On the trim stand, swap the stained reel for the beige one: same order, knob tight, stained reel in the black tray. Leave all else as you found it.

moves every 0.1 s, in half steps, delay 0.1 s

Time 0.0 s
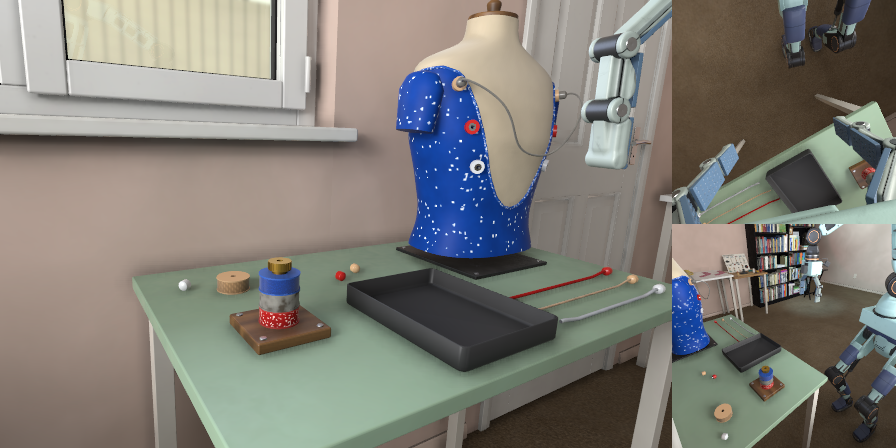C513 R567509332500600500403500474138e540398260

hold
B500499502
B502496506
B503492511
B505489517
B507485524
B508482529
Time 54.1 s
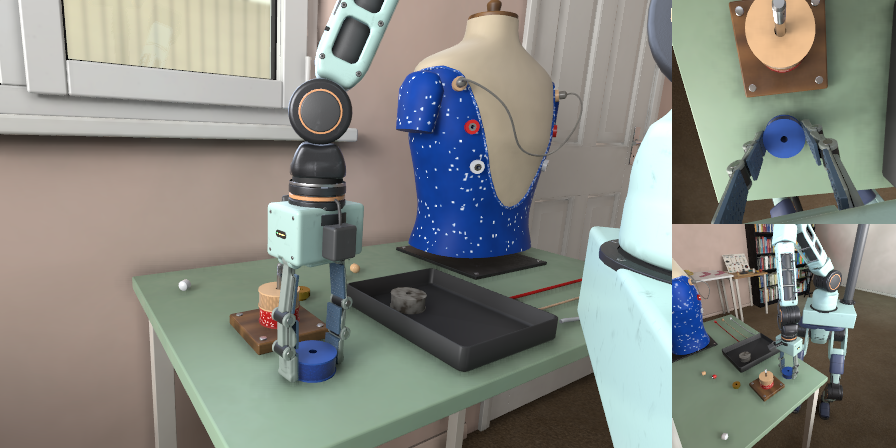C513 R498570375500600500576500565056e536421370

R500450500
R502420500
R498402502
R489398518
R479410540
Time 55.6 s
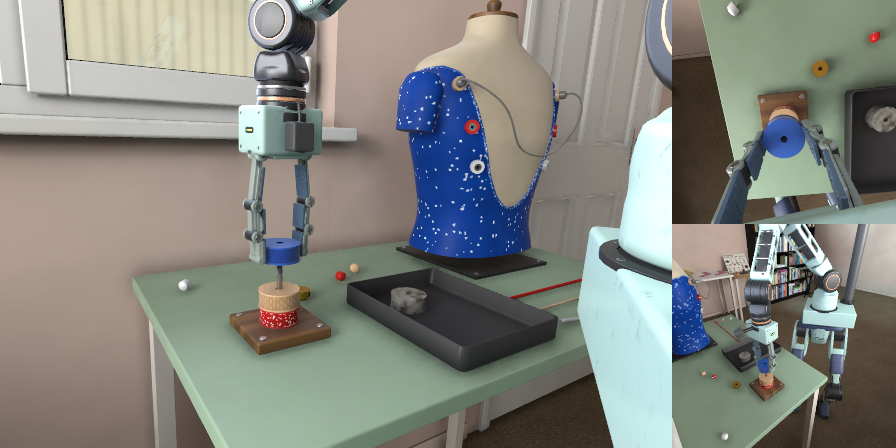C513 R485543401500600500575500566056e548419372

R500506500
R500510498
R500514498
R500518500
R500528500
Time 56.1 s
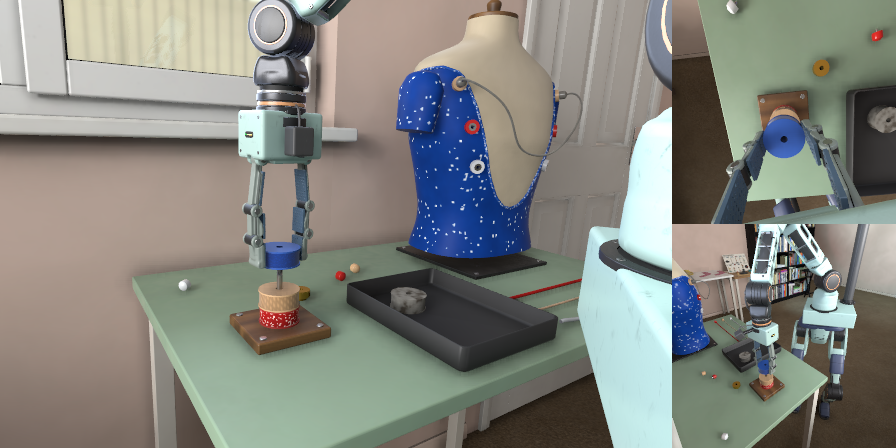C513 R485546400500600500575500566056e547421374

R500538500
R500536500
R500524500
R500512500
hold
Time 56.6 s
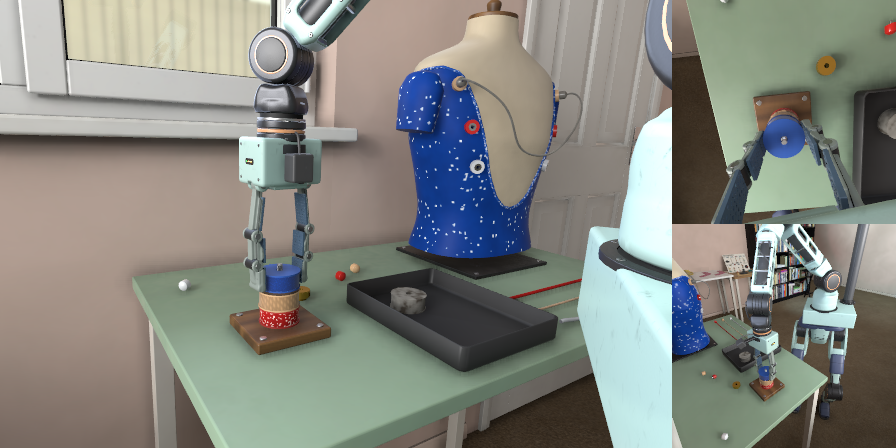C513 R485554400500600500575500566056e544424377

hold
R500500500500500500516
hold
hold
hold
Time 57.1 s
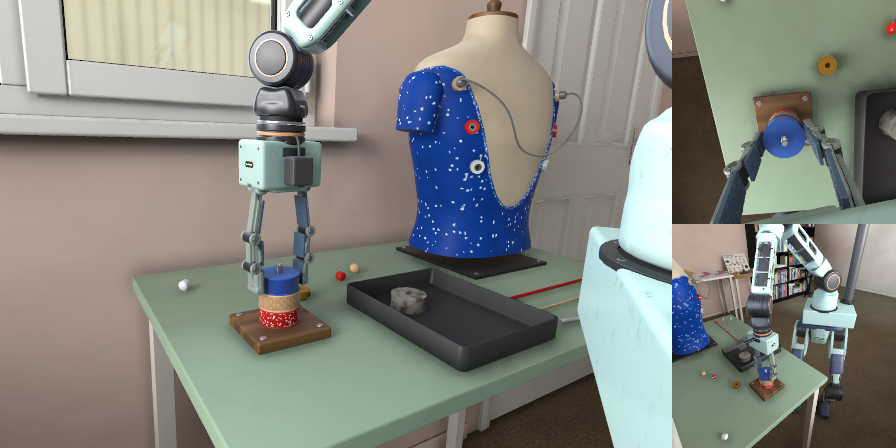C513 R485554401500600500575500566071e544424377

R500496500
R500482500
R500462502
R503446518500504500500
R507444541500510500500
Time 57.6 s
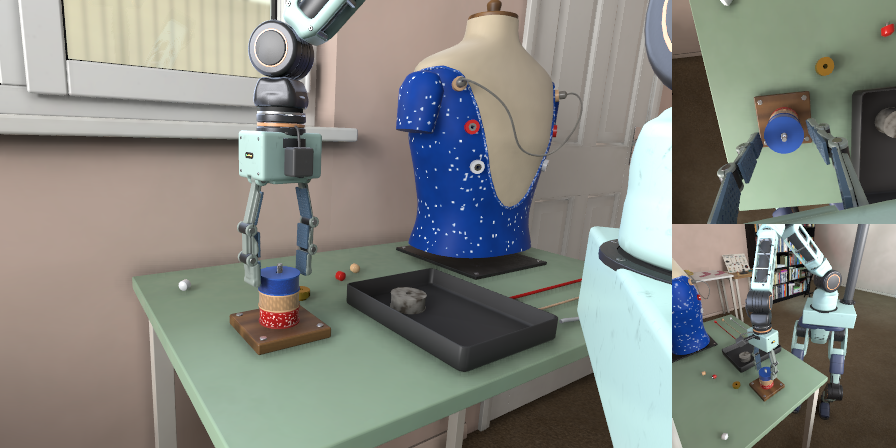C513 R485548401500600500575500566072e547421374

R512466567498516500500
R515494587498522500500
R515512597500524500500
R514518591500522500500
R513540575500518500500
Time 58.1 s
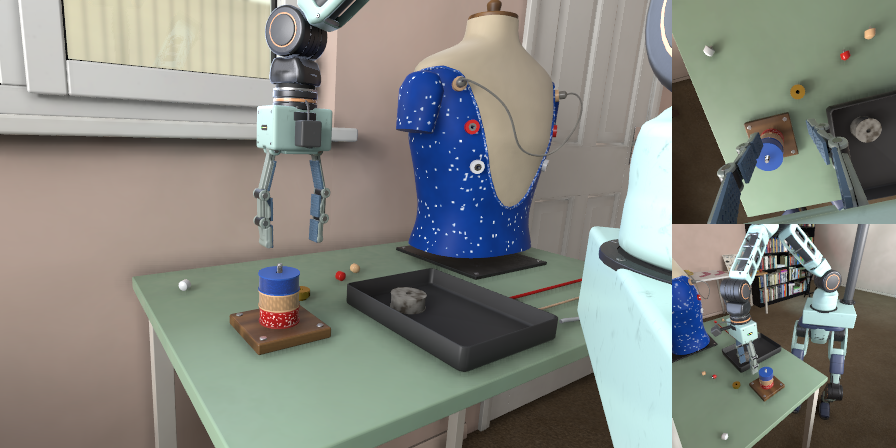C513 R488544422500600499586500551072e549428381

R510566557502514500500
R504576532
R502572510
R500552500
R500534498
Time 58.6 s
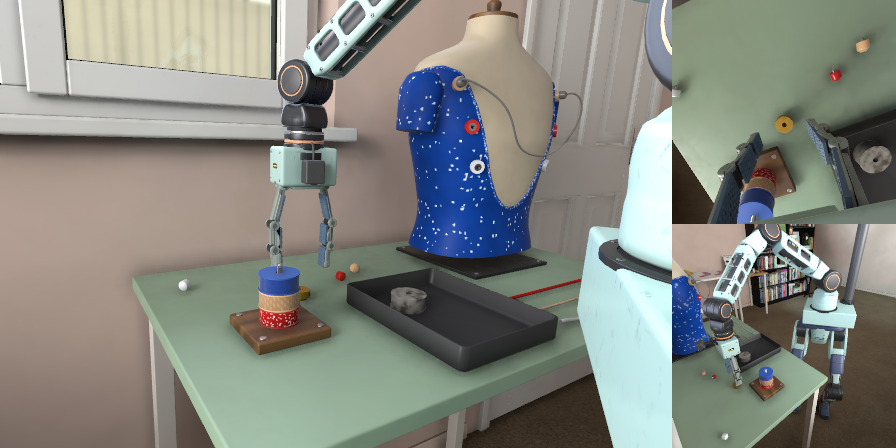C513 R490561432500600499590500544072e546440389

R500516498
hold
hold
R500512500500500500476
R500526502
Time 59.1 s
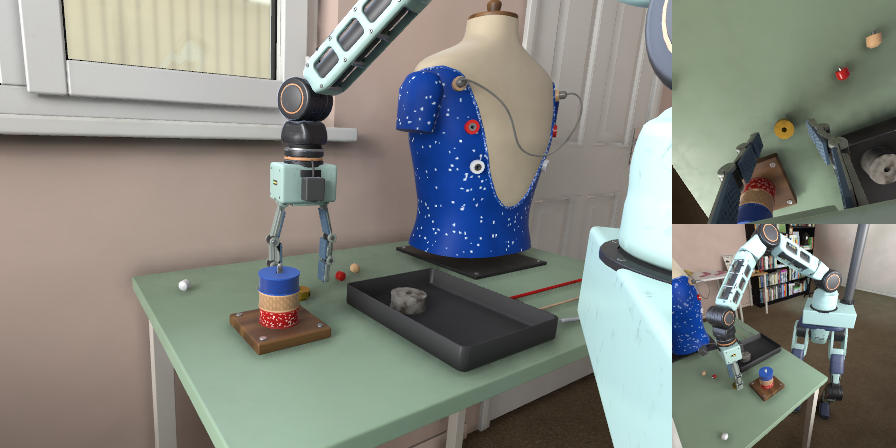C513 R490564432500600500590500544072e545441389

R500528500
R500522498
R500512500
hold
hold
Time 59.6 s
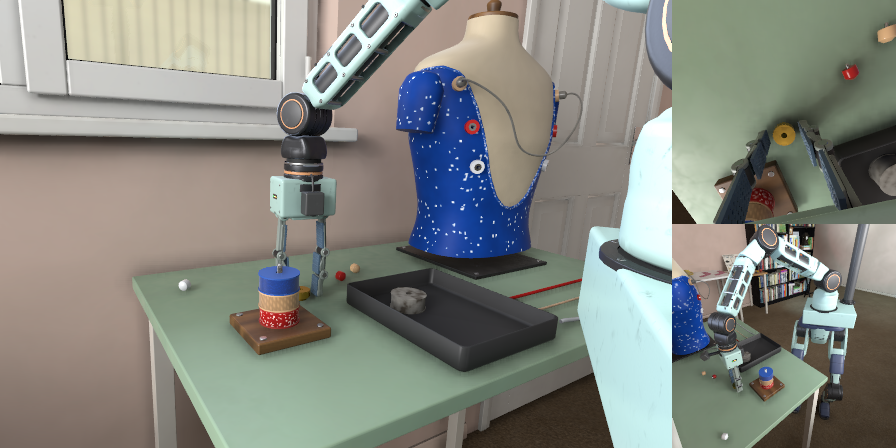C513 R490569432500600500590500544048e544444391

hold
R500500500500502500460
R500500500500502500460
R500500500500500500460
R500500500500500500464
hold
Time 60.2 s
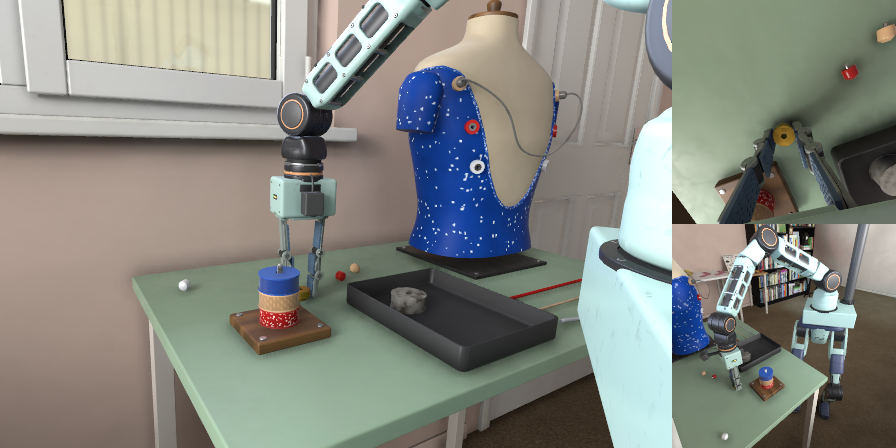C513 R490569432500600500590500543029e544444391

hold
hold
hold
R500482500
R500460500
R500430500e520464484
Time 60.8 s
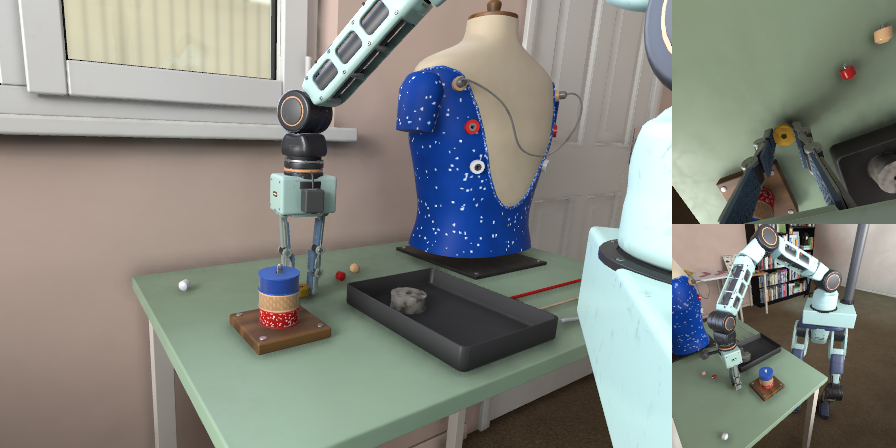C513 R490565432500600500590500543029e545442390

R500412498500498500500e522456478
R498404490500496500500
R496410476500494500500
R491432449500488500500
R486456423498482500500
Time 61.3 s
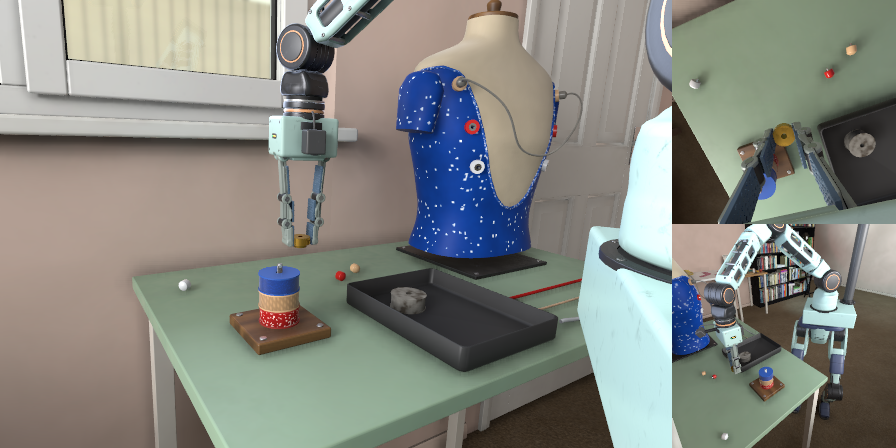C513 R489542426500600501588500548029e550428381

R484478409498480498500
R484492407498478498500
R485502413500478500500
R489506429500482500500
R492514457498490500500
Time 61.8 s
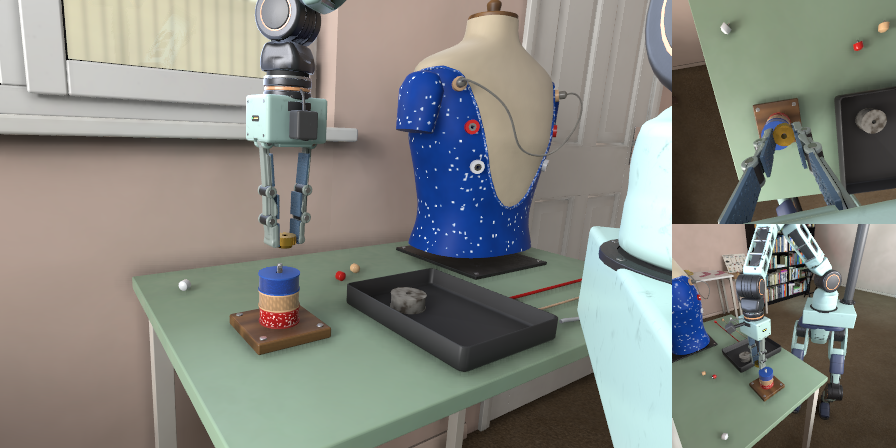C513 R486540403500600501577499564029e549418371

R495520481
R499516494
hold
hold
hold
R500500500
